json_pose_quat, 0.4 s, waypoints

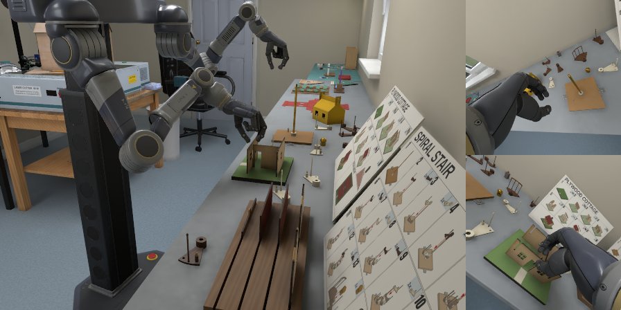R 425 114 103, 23 7 -97, 91 34 24, 17, tips 15 31 124, 23 63 125, 7 63 126, -10 39 64, -21 39 59. L 359 522 281, 2 -1 -100, -87 -49 -1, 18, tips 15 -30 125, 23 -63 125, 6 -63 125, -10 -40 66, -21 -39 60. Base. Camera 817 -878 438, -40 85 -35, 91 42 0
{"right": {"position": [0.425, 0.114, 0.103], "rotation": [0.074, 0.567, 0.815, 0.097], "gripper": 0.017, "thumb": [0.015, 0.031, 0.124], "index": [0.023, 0.063, 0.125], "middle": [0.007, 0.063, 0.126], "ring": [-0.010, 0.039, 0.064], "little": [-0.021, 0.039, 0.059]}, "left": {"position": [0.359, 0.522, 0.281], "rotation": [0.001, -0.864, 0.503, -0.011], "gripper": 0.018, "thumb": [0.015, -0.030, 0.125], "index": [0.023, -0.063, 0.125], "middle": [0.006, -0.063, 0.125], "ring": [-0.010, -0.040, 0.066], "little": [-0.021, -0.039, 0.060]}, "base": [0.000, 0.000, 0.000]}

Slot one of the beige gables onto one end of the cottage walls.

{"right": {"position": [0.446, -0.039, 0.141], "rotation": [0.089, 0.585, 0.798, 0.116], "gripper": 0.018, "thumb": [0.015, 0.030, 0.124], "index": [0.023, 0.063, 0.126], "ring": [-0.010, 0.040, 0.066]}, "left": {"position": [0.359, 0.521, 0.281], "rotation": [0.002, -0.864, 0.503, -0.011]}}
